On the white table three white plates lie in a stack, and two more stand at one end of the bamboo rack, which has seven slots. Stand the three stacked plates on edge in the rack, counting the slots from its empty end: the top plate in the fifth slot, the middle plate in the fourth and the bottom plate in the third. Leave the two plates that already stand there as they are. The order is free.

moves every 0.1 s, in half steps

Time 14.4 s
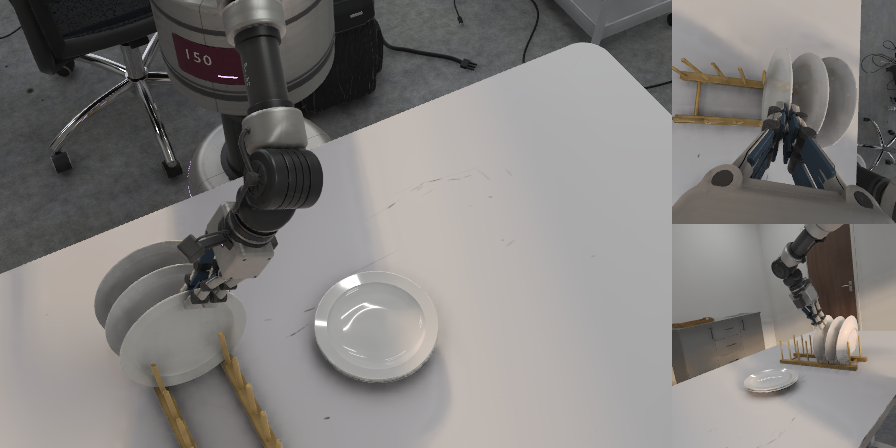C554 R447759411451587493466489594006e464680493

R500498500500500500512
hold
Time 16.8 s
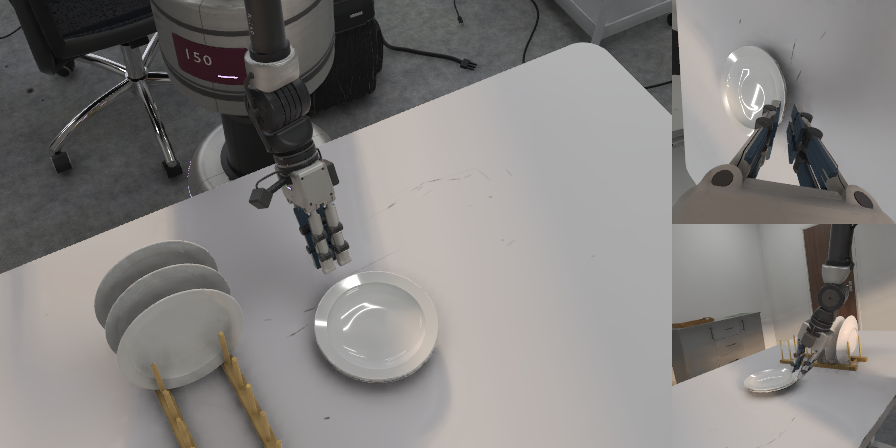C554 R491787445528584453454555570018e465656505

R509512508500496493500
R503506502
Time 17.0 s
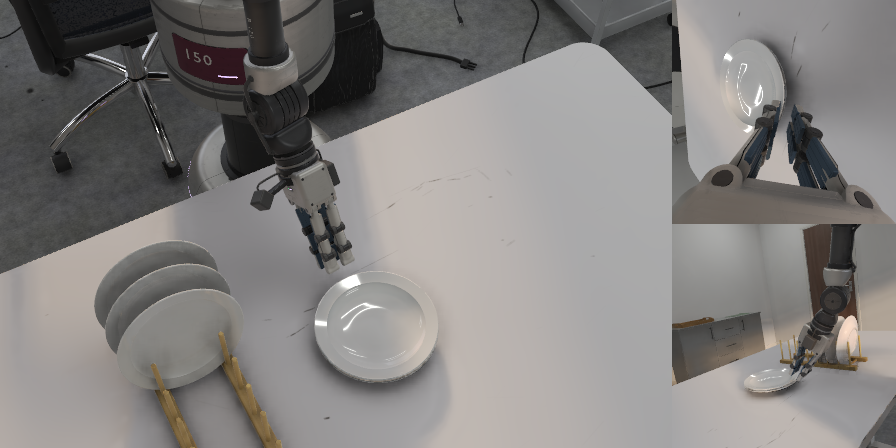C554 R491788446530583453455556570018e465658504

hold
R500502500
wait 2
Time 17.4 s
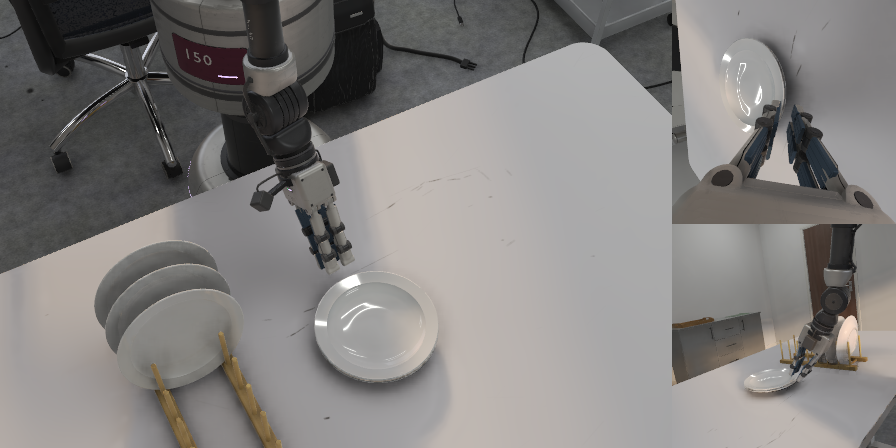C554 R491788446531583454455556570018e465658504

hold
R506516487
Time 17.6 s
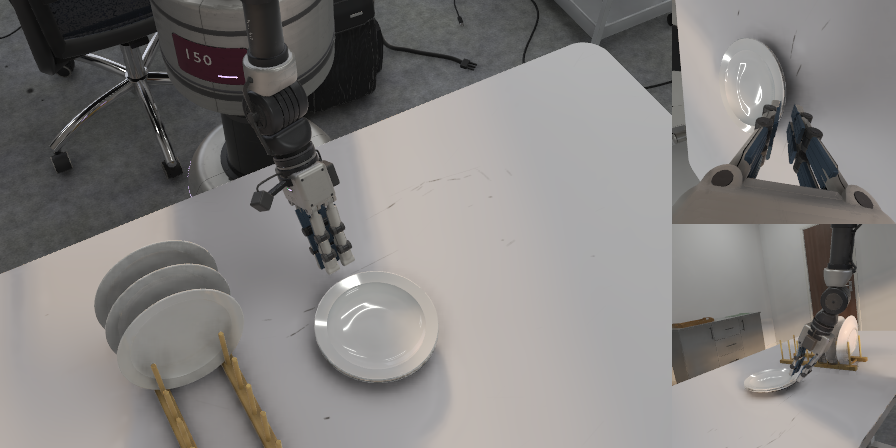C554 R491788446531583454455556570018e465658504

R513530475
R516528470
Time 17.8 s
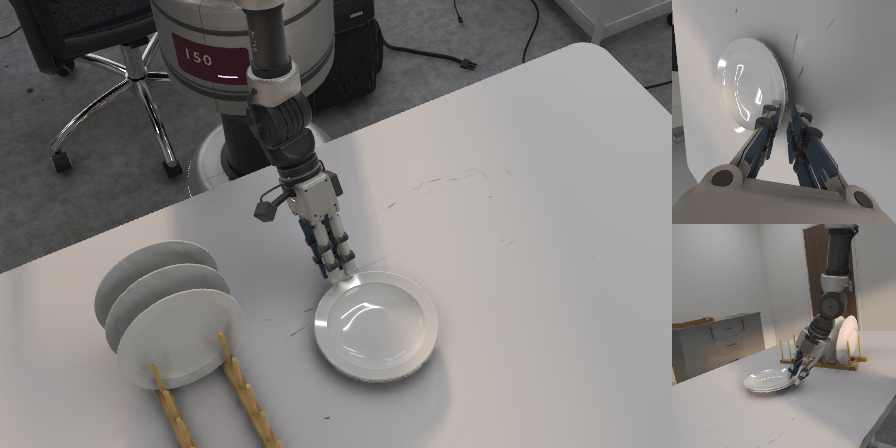C554 R493792443531583454455555570018e466661502

R516512474
R509504485498500499500
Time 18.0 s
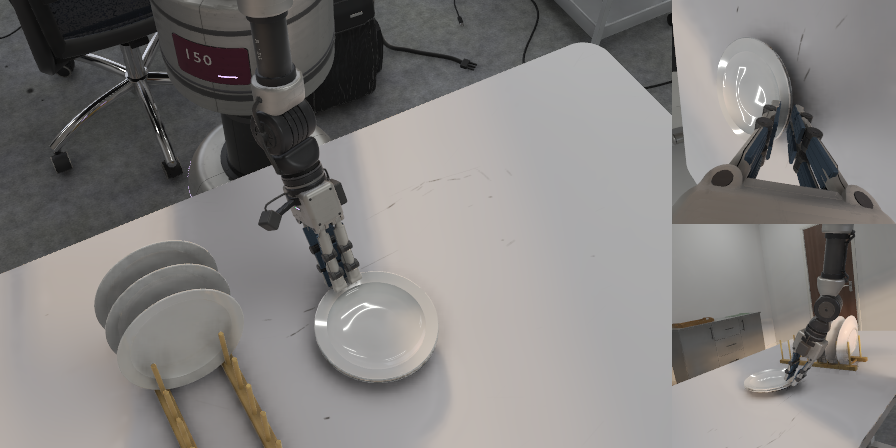C554 R494793440531583454455556570018e467664501

R505506491
hold
